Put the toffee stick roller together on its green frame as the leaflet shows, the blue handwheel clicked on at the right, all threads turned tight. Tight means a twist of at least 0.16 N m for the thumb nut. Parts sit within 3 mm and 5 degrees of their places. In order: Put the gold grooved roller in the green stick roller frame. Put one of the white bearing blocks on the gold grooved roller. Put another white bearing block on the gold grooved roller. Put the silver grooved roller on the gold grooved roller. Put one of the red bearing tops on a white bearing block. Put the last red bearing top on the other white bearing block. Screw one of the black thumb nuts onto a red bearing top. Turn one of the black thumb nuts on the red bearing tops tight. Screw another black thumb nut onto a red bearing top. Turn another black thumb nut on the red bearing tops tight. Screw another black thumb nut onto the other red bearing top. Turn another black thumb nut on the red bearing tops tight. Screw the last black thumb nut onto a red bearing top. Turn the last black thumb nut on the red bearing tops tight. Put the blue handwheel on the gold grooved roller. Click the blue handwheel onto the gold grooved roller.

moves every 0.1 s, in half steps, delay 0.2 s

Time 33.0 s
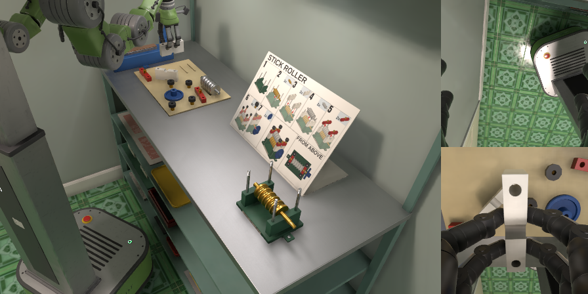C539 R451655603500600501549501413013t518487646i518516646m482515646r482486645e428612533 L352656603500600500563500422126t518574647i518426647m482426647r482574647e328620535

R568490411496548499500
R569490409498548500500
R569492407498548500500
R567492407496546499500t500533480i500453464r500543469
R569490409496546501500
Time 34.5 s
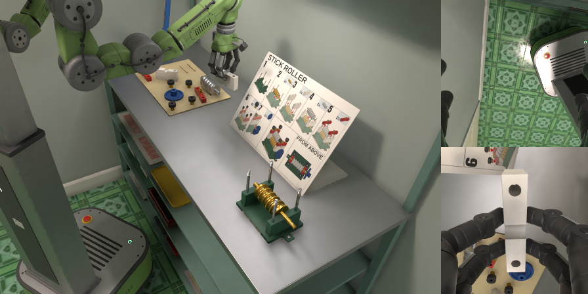C539 R506650532499600500428499430013t518487646i518515646m482515646r482486645e444615496 L352656603500600500563500422126t518574647i518426647m482426647r482574647e329620535

R561492408498546500500
R556492404498546500500
R550494403498546500500
R544492400499546498500
R539492396500546498500
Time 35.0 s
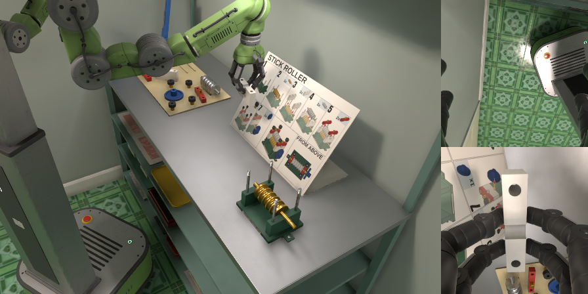C539 R522648507498600499405497468013t518487646i518515646m482515646r482486645e453612488 L352656603500600500563500422126t518574647i518426647m482426647r482574647e329620535

R531494394500546500500
R525496393498546500500
R521496392498546500500
R518496391498548500500
R516496391498548500500
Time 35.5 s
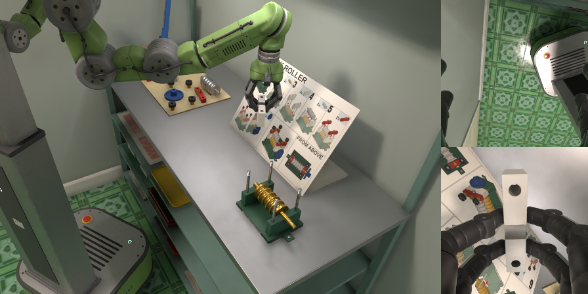C539 R532648479497600500401497511013t518487646i518515646m482515646r482486645e461611478 L352656603500600500563500422126t518574647i518426647m482426647r482574647e328620535

R514496390499546498500
R514496390499546498500
R514498390500546500500
R513496392500546500500
R513496392498546500500
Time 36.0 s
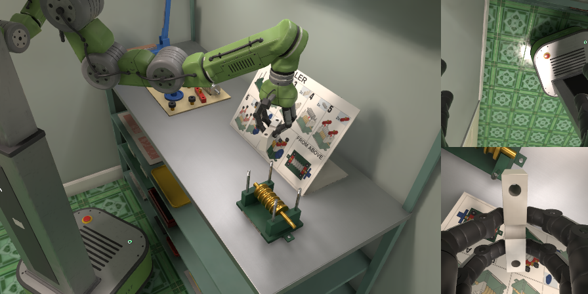C539 R537647450497600501415497552013t518487646i518515646m482515646r482486645e467611465 L352656603500600500563500422126t518574647i518426647m482426647r482574647e329620535

R515498393498544500500
R514500398499542498500
R510502416499532498500
R506504442499520498500
R501502469499510498500
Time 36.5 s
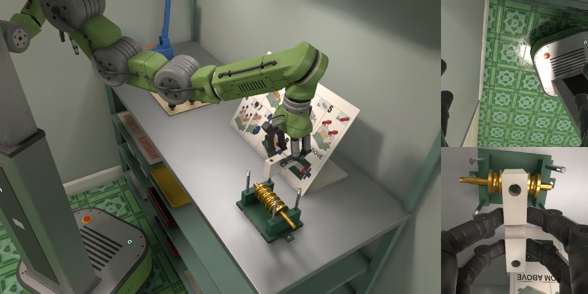C539 R541648421497600503443496582013t518487646i518515646m482515646r482486645e474609449 L352656603500600500563500422126t518574647i518426647m482426647r482574647e329620535

hold
R498496501
hold
hold
hold
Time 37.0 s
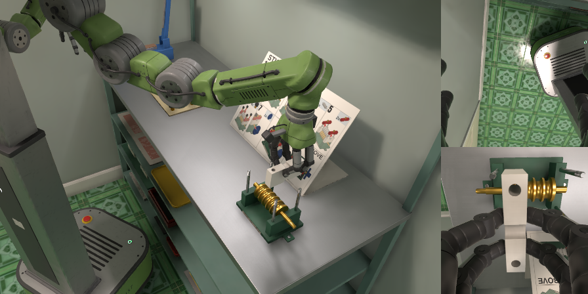C539 R542649416498600502448497585013t518487646i518515646m482515646r482486645e476609445 L352656603500600500563500422126t518574647i518426647m482426647r482574647e329620535

hold
R494496501
R494496501
hold
Re493454503
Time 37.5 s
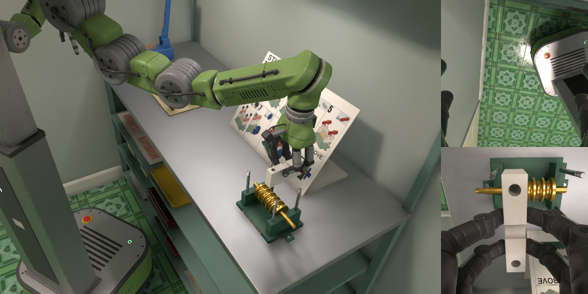C539 R542649416498600502448497585013t518487646i518515646m482515646r482486645e476609445 L352656603500600500563500422126t518574647i518426647m482426647r482574647e329620535

hold
R502502492
R509510478
R513516470498500500500
R512518474
R507520481499502498500
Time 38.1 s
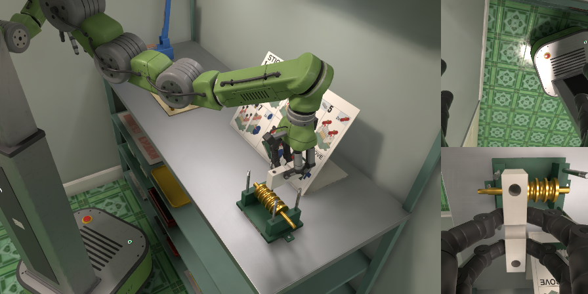C539 R543650414498600502448497585013t518487646i518515646m482515646r482486645e477608444 L352656603500600500563500422126t518574647i518426647m482426647r482574647e329620535

R500520492
R497520497
R496522501
R496522499
R498524500
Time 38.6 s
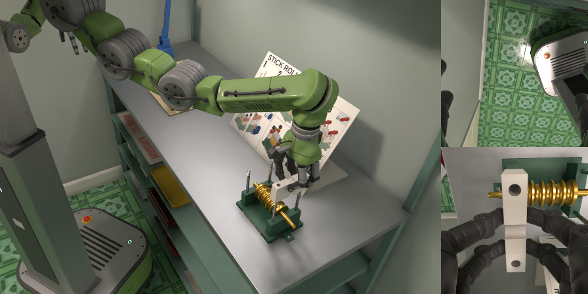C539 R545656410498600502449498586013t518487646i518515646m482515646r482486645e478609442 L352656603500600500563500422126t518574647i518426647m482426647r482574647e329620535

R498518500
hold
hold
hold
hold
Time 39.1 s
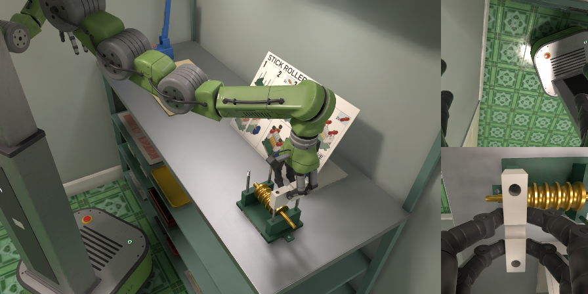C539 R545662410499600502449498586013t518487646i518515646m482515646r482486645e477611442 L352656603500600500563500422126t518574647i518426647m482426647r482574647e329620535

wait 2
R496496499
hold
Rt501533481i500453463
hold
R496502499
R496518499
R496538501
R496550501
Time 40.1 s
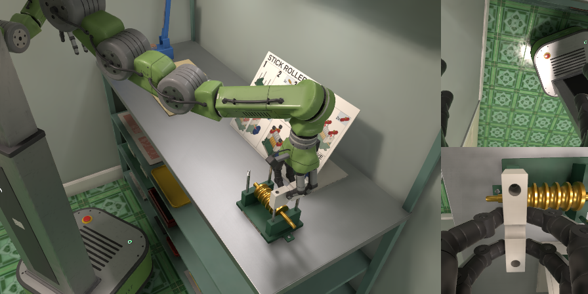C539 R545662410499600501449498586013t519487646i518515646m482515646r482486645e477611442 L352656603500600500563500422126t518574647i518426647m482426647r482574647e329620535

R496554499
R496546499
R496532501
R496514501
hold
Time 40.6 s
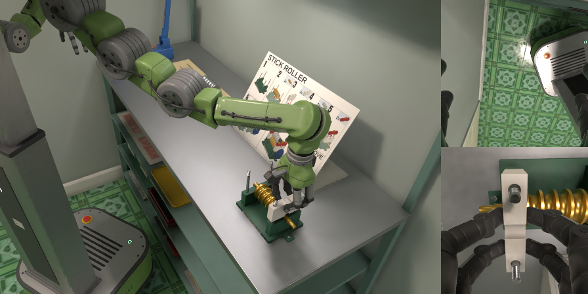C539 R545675410498600502449498586013t519486646i518515646m482515646r482486645e476614443 L352656603500600500563500422126t518574647i518426647m482426647r482574647e329620535

hold
Rt500516492i500469481m500470483r500527485
Rt500482499i500510499m500510499r500491499
Rt500483498i500508498m500508498r500492498
Rt500484497i500508498m500508498r500492498
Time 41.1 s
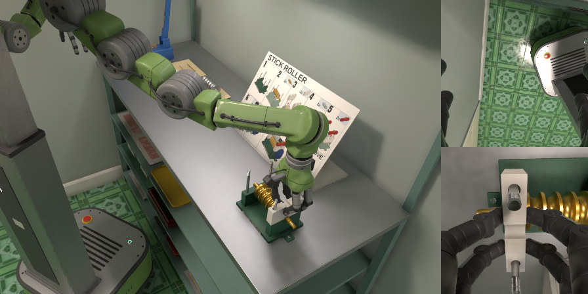C539 R545677410499600501449498586014t519485646i518515646m482515646r482485646e476615443 L352656603500600500563500422126t518574647i518426647m482426647r482574647e329620535

R498498500t500492500i500513500m500512500r500488499
Rt500501502i500507502m500507502r500493502
R498498500t500505503i500504503m500504503r500497503
Ri500499502m500500502
Ri500498501m500498501
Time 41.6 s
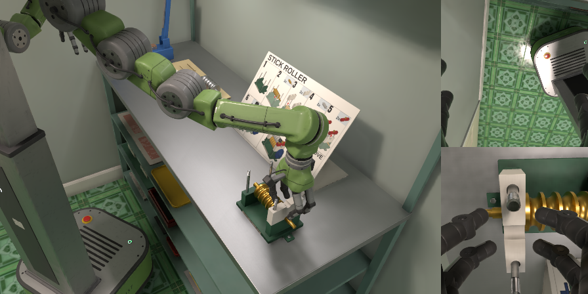C539 R545677410499600501449498586043t519469646i518528645m482528645r482472644e476615443 L352656603500600500563500422126t518574647i518426647m482426647r482574647e329620535

hold
Rt500501500r500501500
hold
R496494499500498500500
R496470499500492500500
R498442501500482500500
R492424515500460500500
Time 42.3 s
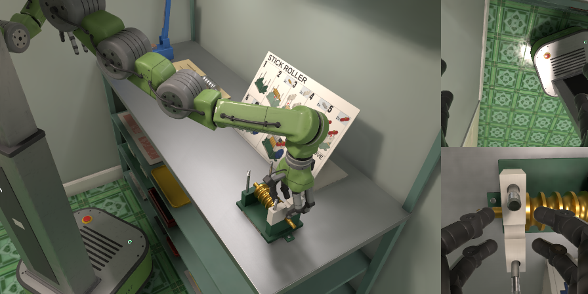C539 R545676410499600501448498586037t519474647i518527646m482526647r482473646e476615443 L352656603500600500563500422126t518574647i518426647m482426647r482574647e329620535

R485420529500438500500
R476434550500428500500
R472454567500424500500
R467476580500422502500
R462492590501420502500
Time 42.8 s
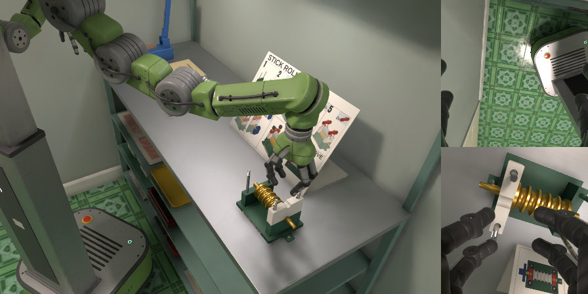C539 R543659415500600500418500557036t519474647i518526646m482526647r482474646e474615446 L352656603500600500563500422126t518574647i518426647m482426647r482574647e329620535

R459504597501422502500
R456510600501424502500
R454512600501428502500
R453514602501432502500
R453516602501438502500
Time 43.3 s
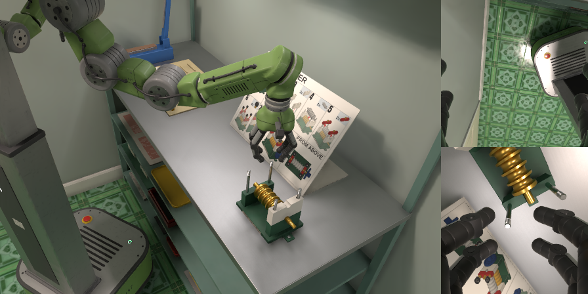C539 R533657439500600499401500490036t519474647i518526646m482526647r482474646e463620460 L352656603500600500563500422126t518574647i518426647m482426647r482574647e329620535

R452518600501444502500
R452518600501448502500
R450518599502454500500
R449518601502458500500
R449518601501460502500
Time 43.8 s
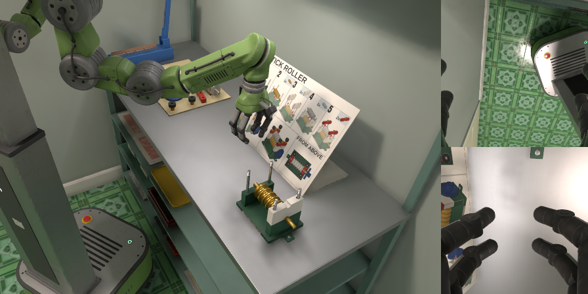C539 R521661466500600499421499439036t519474647i518526646m482526647r482474646e449624472 L352656603500600500563500422126t518574647i518426647m482426647r482574647e329620535

R448518599501466502500
R448518599502470500500
R448518599502472500500
R448516597501474502500
R446514596501478502500
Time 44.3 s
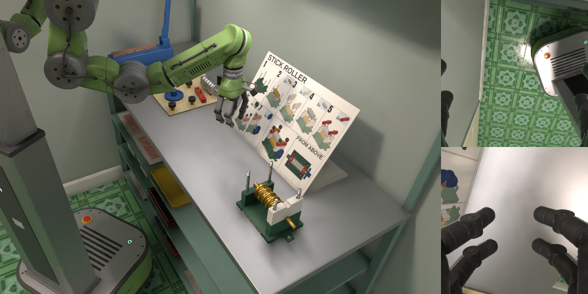C539 R508666493501600499446500416036t519474647i518526646m482526647r482474646e437629480 L352656603500600500563500422126t518574647i518426647m482426647r482574647e329620535

R446512596502482500500
R446512598502484500500
R446512596502486500500
R444508596502488500500
R444506596502490500500
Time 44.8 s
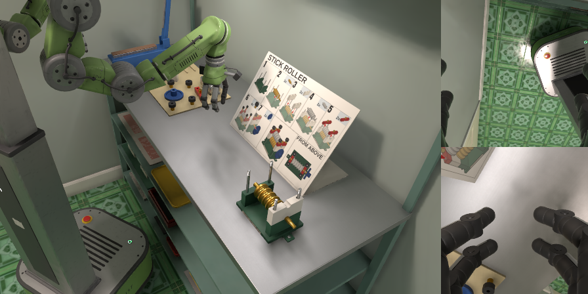C539 R495670520500600499463499407036t519474647i518526646m482526647r482474646e430632485 L352656604500600500563500422126t518574647i518426647m482426647r482574647e329620535

R444506596501492502500
R442504595501494502500
R443502593502494500500
R445502594
R445502594502496500500
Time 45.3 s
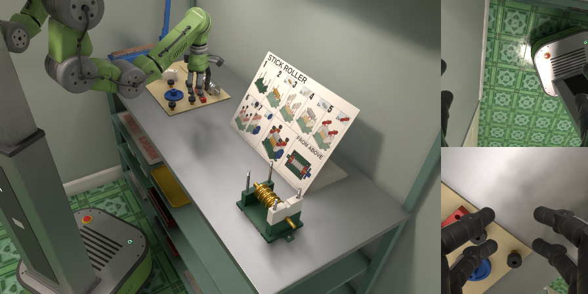C539 R482672543500600499471499404036t519474647i518526646m482526647r482474646e429634494 L352656604500600500563500422126t518574647i518426647m482426647r482574647e329620535

R443500593
R443498593
R443498593504498501500
R442498595
R445500594
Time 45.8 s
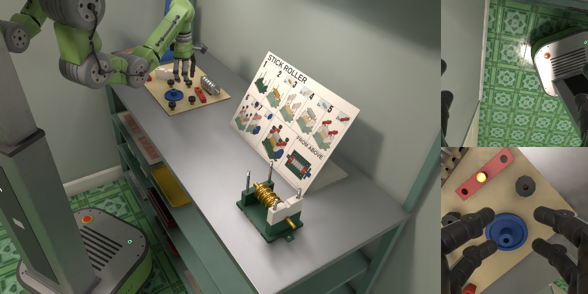C539 R465673572500600498475499403036t519474647i518526646m482526647r482474646e429633508 L352656604500600500563500422126t518574647i518426647m482426647r482574647e329620535

R445500594
R445502594
R445506592
R449510585
R463520561
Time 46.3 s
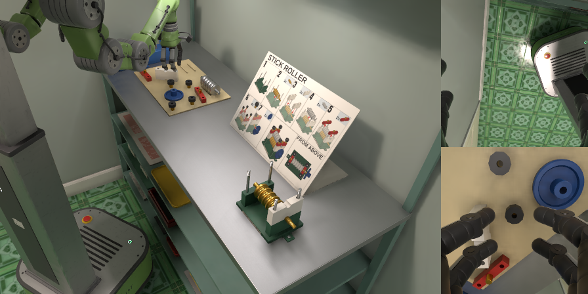C539 R450673598500600499476499403036t519474647i518526646m482526647r482474646e427629527 L352656604500600500563500422126t518574647i518426647m482426647r482574647e328620535

R477528538
R490520514
R500506502
Re502474500
hold
